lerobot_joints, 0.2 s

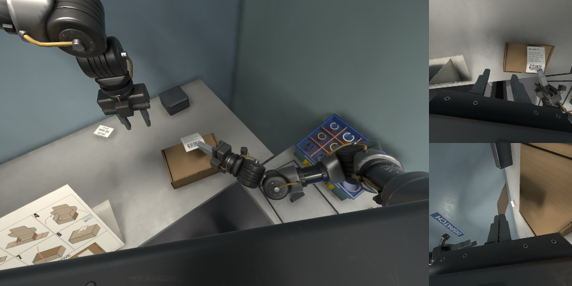R joints 42 32 -106 107 43 -22 -45, 486 -18 172, 71 68 -17, -20 -5 -98, 0. L joints 113 20 -117 109 -66 15 1, 495 158 325, -1 1 -100, 8 -100 -1, 46. Torso joints 897. Base. Head -9 57. Camera 119 -12 759, 53 -8 -84, -15 -99 0
{"right_j1.pos": 41.6, "right_j2.pos": 31.7, "right_j3.pos": -105.6, "right_j4.pos": 107.1, "right_j5.pos": 43.5, "right_j6.pos": -21.6, "right_j7.pos": -44.9, "right_grip.pos": 0, "left_j1.pos": 113.4, "left_j2.pos": 20.2, "left_j3.pos": -117.3, "left_j4.pos": 109.1, "left_j5.pos": -65.5, "left_j6.pos": 15.1, "left_j7.pos": 1.1, "left_grip.pos": 41, "t1.pos": 896.5, "forward.pos": 0.0, "left.pos": 0.0, "turn_left.pos": 0.0, "pan.pos": -8.6, "tilt.pos": 57.3}

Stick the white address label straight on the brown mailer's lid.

{"right_j1.pos": 38.9, "right_j2.pos": 31.9, "right_j3.pos": -106.2, "right_j4.pos": 107.2, "right_j5.pos": 45.7, "right_j6.pos": -20.0, "right_j7.pos": -47.5, "right_grip.pos": 0, "left_j1.pos": 108.1, "left_j2.pos": 11.2, "left_j3.pos": -117.5, "left_j4.pos": 99.8, "left_j5.pos": -63.8, "left_j6.pos": 13.5, "left_j7.pos": 5.8, "left_grip.pos": 5, "t1.pos": 896.2, "forward.pos": 0.0, "left.pos": 0.0, "turn_left.pos": 0.0, "pan.pos": -8.6, "tilt.pos": 57.3}
